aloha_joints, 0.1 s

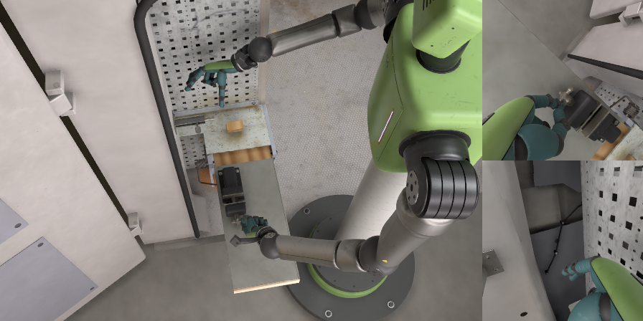R joints -3 39 -16 94 33 -22 60, 533 -288 764, 36 60 -72, 88 -46 5, 96, tips 15 -12 123, 23 106 124, 6 106 125, -10 40 66, -21 39 60. L joints 2 5 -24 54 62 -39 70, 389 -1 547, 13 -97 -22, -21 -24 95, 0, tips 33 -78 95, 29 -110 121, 5 -40 64, -10 -37 59, -22 -38 55. Camera 388 602 2095, 2 -45 -89, -100 -2 -1
[0.043, 0.085, -0.417, 0.945, 1.081, -0.672, 1.215, 0.00, 0.033, -0.078, 0.095, 0.029, -0.110, 0.121, 0.005, -0.040, 0.064, -0.010, -0.037, 0.059, -0.022, -0.038, 0.055, -0.060, 0.677, -0.285, 1.636, 0.574, -0.387, 1.044, 1.00, 0.015, -0.012, 0.123, 0.023, 0.106, 0.124, 0.006, 0.106, 0.125, -0.010, 0.040, 0.066, -0.021, 0.039, 0.060]

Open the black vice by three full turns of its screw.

[0.082, 0.067, -0.417, 0.902, 1.078, -0.674, 1.213, 0.00, 0.033, -0.079, 0.094, 0.029, -0.110, 0.121, 0.005, -0.040, 0.064, -0.010, -0.037, 0.059, -0.022, -0.038, 0.055, -0.054, 0.694, -0.329, 1.603, 0.547, -0.358, 0.989, 1.00, 0.015, -0.012, 0.123, 0.023, 0.106, 0.124, 0.005, 0.106, 0.125, -0.010, 0.040, 0.066, -0.021, 0.039, 0.060]
